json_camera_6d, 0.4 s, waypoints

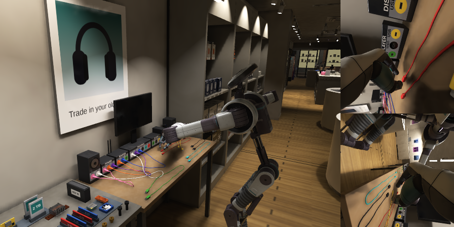R 416 162 2291, -75 66 8, 0 12 -99, 16, tips 21 33 153, 23 84 155, 9 54 92. L -69 300 2126, -44 79 -43, 86 24 -44, 11, tips 21 -35 153, 23 -80 154, 9 -55 93. Base. Camera 835, 1 -97 -24
{"right": {"position": [0.416, 0.162, 2.291], "rotation": [0.661, 0.745, 0.093, 0.000, 0.124, -0.992], "gripper": 0.016, "thumb": [0.021, 0.033, 0.153], "index": [0.023, 0.084, 0.155], "middle": [0.009, 0.054, 0.092]}, "left": {"position": [-0.069, 0.300, 2.126], "rotation": [0.242, 0.563, 0.790, 0.865, 0.244, -0.439], "gripper": 0.011, "thumb": [0.021, -0.035, 0.153], "index": [0.023, -0.080, 0.154], "middle": [0.009, -0.055, 0.093]}, "base": [0.000, 0.000, 0.000]}

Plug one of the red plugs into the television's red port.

{"right": {"position": [0.416, 0.162, 2.290], "rotation": [0.660, 0.745, 0.093, 0.000, 0.124, -0.992], "gripper": 0.016, "thumb": [0.021, 0.032, 0.153], "index": [0.023, 0.084, 0.155], "middle": [0.009, 0.054, 0.093]}, "left": {"position": [-0.069, 0.324, 2.132], "rotation": [0.242, 0.564, 0.789, 0.864, 0.245, -0.440], "gripper": 0.012, "thumb": [0.022, -0.035, 0.153], "index": [0.023, -0.080, 0.155], "middle": [0.008, -0.055, 0.093]}, "base": [0.000, 0.000, 0.000]}
